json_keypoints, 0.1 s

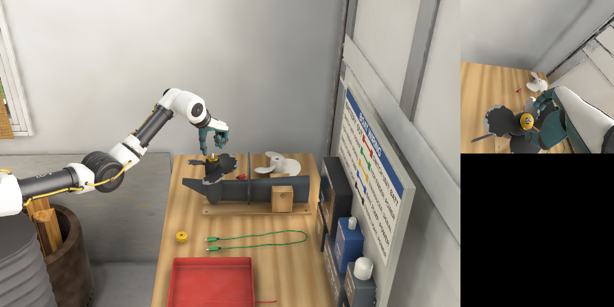R 727 -241 1065, 0 0 -100, 100 4 0, 50, tips 15 14 124, 23 79 126, 6 79 125, -10 40 66, -21 39 60. Base. Camera -185 -1223 1872, 61 60 -53, 70 -71 -1
{"arm": {"points": [727.4, -241.1, 1184.6, 692.4, -242.7, 1064.6, 762.0, -239.6, 1064.5], "thumb": [14.8, 14.3, 124.4], "index": [23.4, 78.8, 125.6], "middle": [5.9, 79.3, 125.3], "ring": [-9.6, 40.3, 66.2], "little": [-21.2, 39.3, 59.6]}, "base": [0.0, 0.0, 0.000]}

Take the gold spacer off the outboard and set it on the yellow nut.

{"arm": {"points": [728.1, -240.4, 1163.3, 694.1, -242.1, 1043.4, 761.3, -239.0, 1043.2], "thumb": [14.8, 15.8, 124.4], "index": [23.5, 77.8, 125.6], "middle": [5.9, 78.3, 125.3], "ring": [-9.6, 40.3, 66.3], "little": [-20.5, 39.3, 59.6]}}
